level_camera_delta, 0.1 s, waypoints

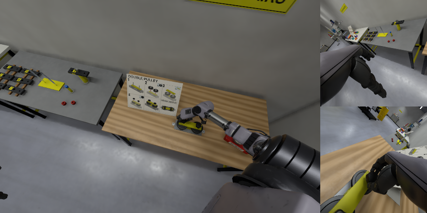R 174 908 332, 1 100 -1, -100 1 3, 31, tips 13 23 124, 22 68 125, 5 70 124, -12 43 56, -28 40 51. L -605 571 -39, 0 100 0, 69 0 -73, 96, tips 15 12 123, 26 -105 124, 5 -106 125, -16 -106 122, -40 -102 103. Base. Camera 1883, 0 90 44, 100 0 0

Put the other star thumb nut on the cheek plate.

R499505496501551501486t506535487i499483495m500483494r500500500l500500500 L500500499500500500500 B500500500
